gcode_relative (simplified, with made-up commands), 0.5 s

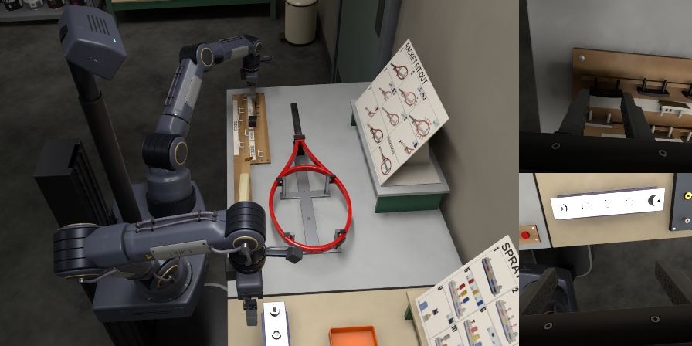R 307 -385 346, 0 0 -100, 0 -100 0, 110. L 350 724 30, 0 0 -100, 0 -100 0, 35. Base. Camera 322 -901 1231, 2 70 -72, 100 -5 -3

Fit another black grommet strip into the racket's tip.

T1 G91 G1 X-0.2 Y-0.3 Z0.0
T2 G91 G1 X21.9 Y-103.0 Z39.6 A0.2 B0.0 C12.5 S25.5
